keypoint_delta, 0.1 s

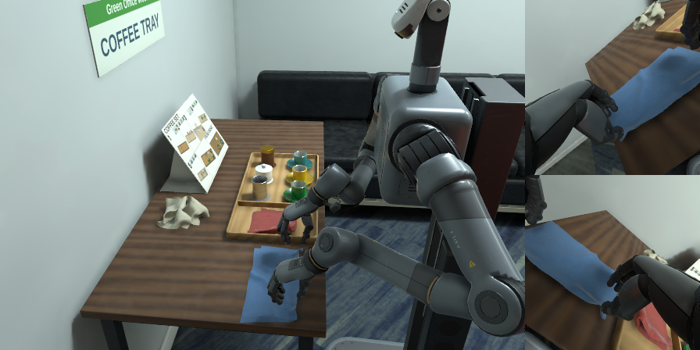R 86 794 1025, -1 100 -5, -100 -1 3, 30, tips 17 23 124, 26 70 125, 6 70 124, -15 70 121. L 57 795 801, 1 100 5, 98 0 -20, 30, tips 17 -24 123, 26 -70 125, 6 -70 125, -15 -70 121. Base. Camera 868, -1 49 87, 100 2 0

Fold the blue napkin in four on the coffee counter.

R497491494497500507507500493t500500500i500500500m500500501r500500500 L485490502507500491502501509t500500500i500500500m500500500r500500500 B500500500
